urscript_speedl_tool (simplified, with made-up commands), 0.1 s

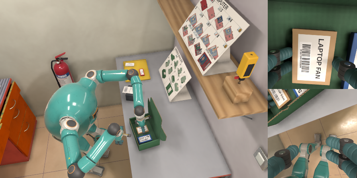R -148 1237 725, 7 94 34, -19 35 -92, 39, tips 0 -29 145, 12 28 146, -12 28 147. L -10 1384 873, 5 100 2, 30 0 -95, 55, tips 0 36 145, 12 -35 147, -12 -36 146. Base. Camera 1404, -4 73 68, 100 5 0

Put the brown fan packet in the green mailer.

right: speedl(in_tool([0.000, 0.000, 0.000, 0.00, 0.00, 0.00]), a=5)
right: rq_move(174)
right: set_thumb([0.000, 0.000, 0.000])
right: set_index([0.000, 0.000, 0.000])
right: set_middle([0.000, 0.000, 0.000])
left: speedl(in_tool([0.000, 0.000, 0.000, 0.00, 0.00, 0.00]), a=5)
left: rq_move(172)
left: set_thumb([0.000, 0.046, 0.005])
left: set_index([0.000, -0.035, 0.005])
left: set_middle([0.000, -0.035, 0.005])
set_base([0.000, 0.000, 0.00])
